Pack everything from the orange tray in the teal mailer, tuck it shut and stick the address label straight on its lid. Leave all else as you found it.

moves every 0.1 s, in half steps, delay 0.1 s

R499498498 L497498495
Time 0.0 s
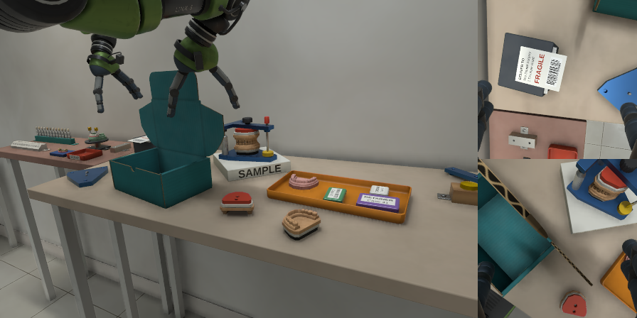C517 R479521424500593536597492522126t500425646i512574647m488574647e446475337 L404521493524597506451517415126t500575645i512426647m488426647e360446428

R504498491502508499500 L500500492500498498500
R511500478505520497500 L501506486499498496500
R517502465505534495500 L505512479498496491500
R517504457508540494500 L507518471495492488500
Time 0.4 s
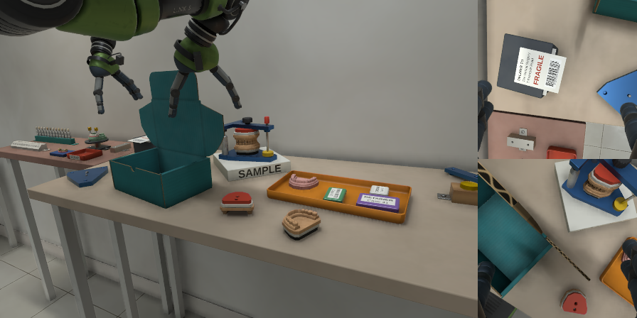C517 R480521422503593537598491515126t500425646i512574647m488574647e445476335 L404522492525597506452517414126t500575645i512426647m488426647e360447428

R516506452508544492500 L509524463496490485500
R515508448510544492500 L510530459494488482500
R513508446510544492500 L511532455496488481500
R513508446510544492500 L511530455496488481500
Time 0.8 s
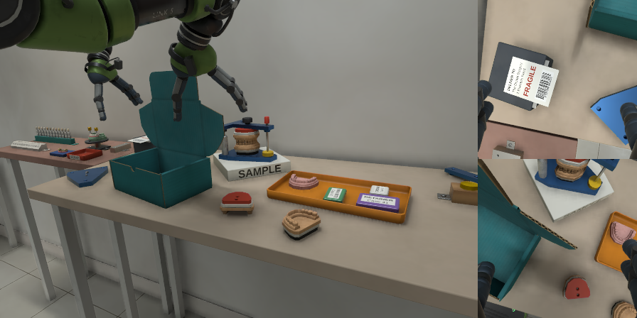C517 R484522414517590539598486489126t500425646i512574647m488574647e439482325 L406526486533594504459519411126t500575645i512426647m488426647e357454423

R514510444508544492500 L510528451496488481500
R512510441508544492500 L510526451495488480500
R515510440508544492500 L508526449495486480500
R515508438510544492500 L507522446495486480500
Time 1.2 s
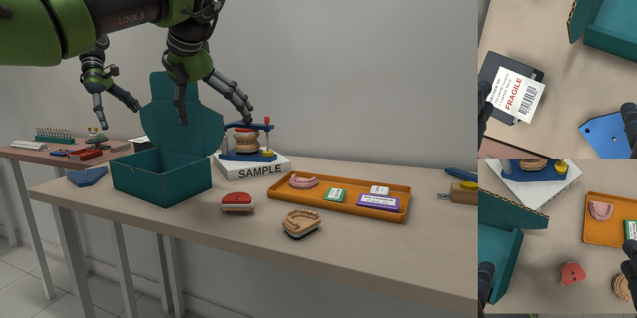C517 R487524405531587537591483463126t500425646i512574647m488574647e430486313 L409531478544590505468521408126t500575645i512426647m488426647e353463415

R518508436510544492500 L503520443495488480500
R518508434510544492500 L502516439495488480500
R518508434508544492500 L501514436493488480500
R520508435508544492500 L500512434493488480500
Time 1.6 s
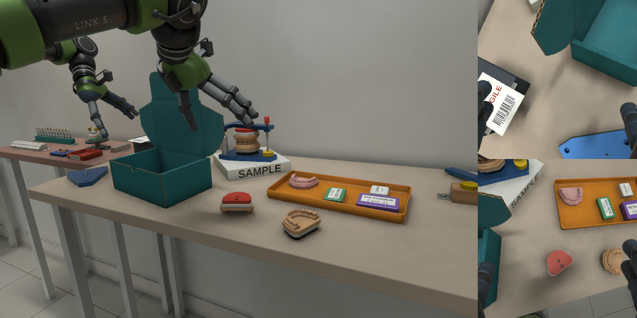C517 R490526394544584532577482439126t500425646i512574647m488574647e422488303 L410535468553584506478521405126t500575645i512426647m488426647e348472406

R522506435508544492500 L498508432490490481500
R522508435508544494500 L496502431492490482500
R524506436508546494500 L494498431492490482500
R526508436508546492500 L493496428492492482500
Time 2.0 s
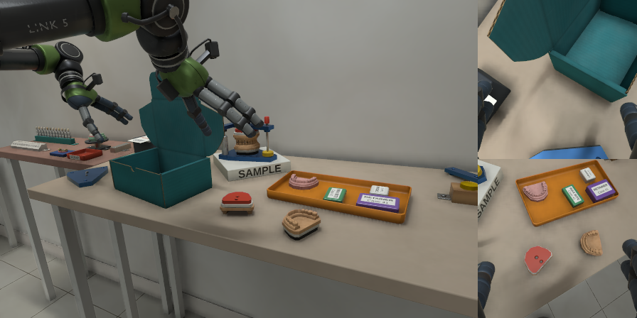C517 R494527382555580523558483420126t500425646i512574647m488574647e414488295 L410536457562578506486518403126t500575645i512426647m488426647e342479395

R527506439508544492500 L493492428490492483500
R527508439508544492500 L490490430490492483500
R527508439508544492500 L490488432490494483500
R529506439508544492500 L488486431489494485500
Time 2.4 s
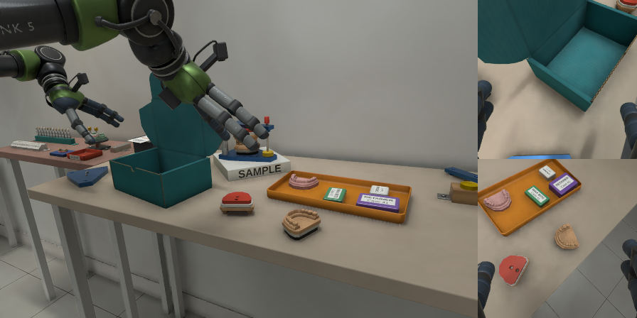C517 R499528372563577511534485407126t500425646i512574647m488574647e408487290 L409535445569572505493514401126t500575645i512426647m488426647e336484383

R527506439508544494500 L485484433491494486500
R529506439508544494500 L485484433489494487500
R527506439508546494500 L484482432489496487500
R527506439508546492500 L483480434489496487500
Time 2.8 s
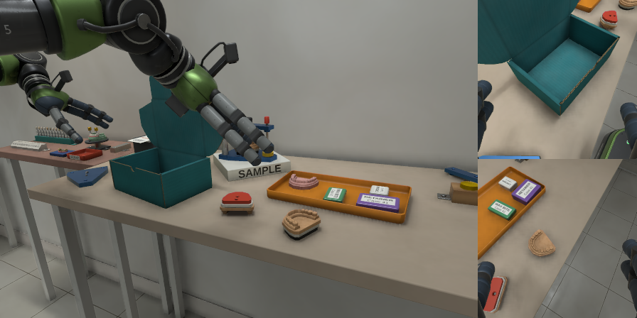C517 R505530361567575497508489401126t500425646i512574647m488574647e405486287 L407532433575566504497508400126t500575645i512426647m488426647e331487372

R527504439508546492500 L482480438491496487500
R528504437508544494500 L483482442493496488500
R526504436508544494500 L483482451495498488500
R522504435508544494500 L486484457494498490500
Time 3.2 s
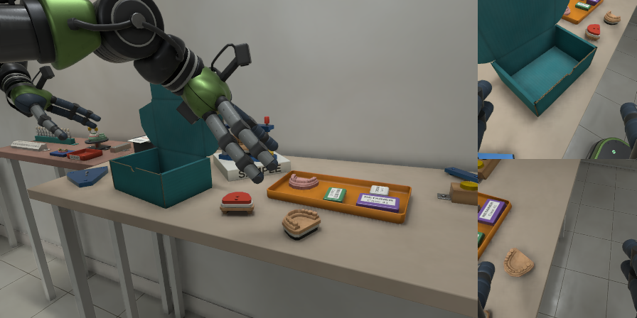C517 R510531350567572482480494402126t500425646i512574647m488574647e403486287 L404529423579561502500503400126t500575645i512426647m488426647e326488362

R519504437506542493500 L488486466496498493500
R516504442506538493500 L490490473497498495500
R511502455505530495500 L492492482
L495496488499498498500
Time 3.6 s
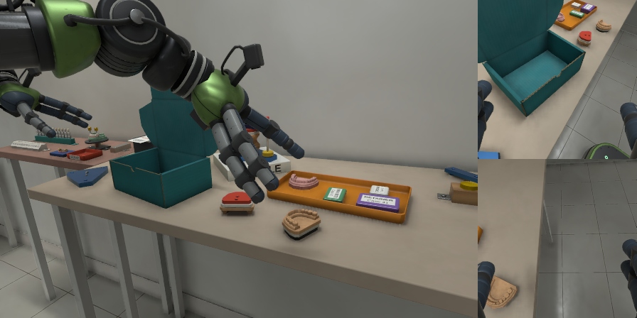C517 R513531339563571469457499410126t500425646i512574647m488574647e403486287 L402527417582558502502501400126t500575645i512426647m488426647e323488355

hold
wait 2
L498498500
hold
R499498498
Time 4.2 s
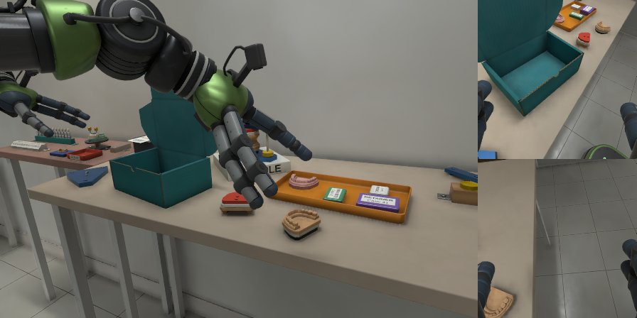C517 R513532337562571467453500412126t500425646i512574647m488574647e403486287 L402526417582557502502500400126t500575645i512426647m488426647e323488354

R499498496 L497498497
hold
hold
L499498498
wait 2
B501499501
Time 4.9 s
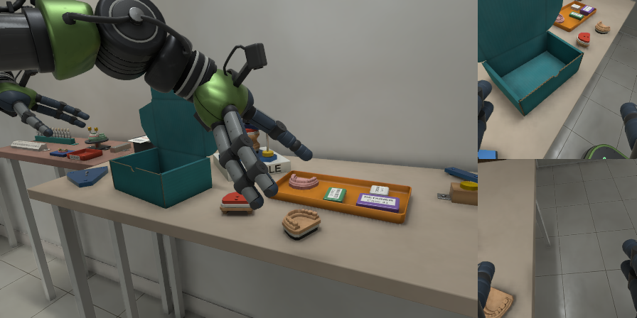C517 R513531337562571467453500412126t500425646i512574647m488574647e402486287 L402526417582557502502500400126t500575645i512426647m488426647e323488353

B504493510
B511482525
B519470540
B525461553
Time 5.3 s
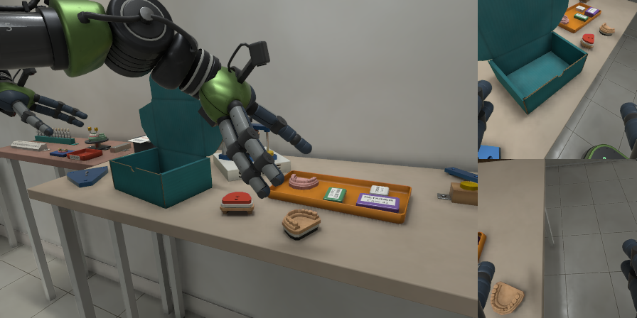C517 R516530345564571470457501410126t500425646i512574647m488574647e407486288 L400526418582557506508500400126t500575645i512426647m488426647e325488352

B530455562
R508504502 B532452567
B533451568
B531454565
